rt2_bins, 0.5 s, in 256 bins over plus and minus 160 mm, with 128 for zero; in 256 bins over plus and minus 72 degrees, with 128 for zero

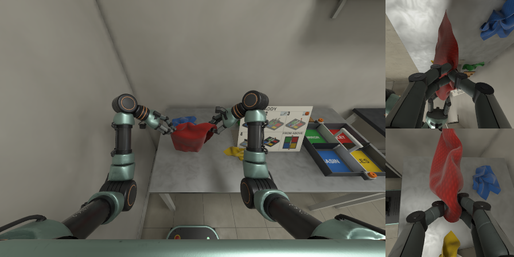R 548 -92 1077, 16 57 -81, 99 -4 16, 0, tips 0 -7 147, 12 5 148, -12 5 148. L 549 101 1076, 16 -64 -75, 99 12 11, 0, tips 0 6 145, 12 -5 148, -12 -6 145. Base. Head 0 49. Camera 133 0 1551, 66 0 -75, 0 -100 0

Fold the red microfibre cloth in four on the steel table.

0 103 126 125 132 128 128 255 128 128 128 128 128 128 128 128 128 103 129 125 126 128 128 255 128 128 128 128 128 128 128 128 128 128 128 128 128 128
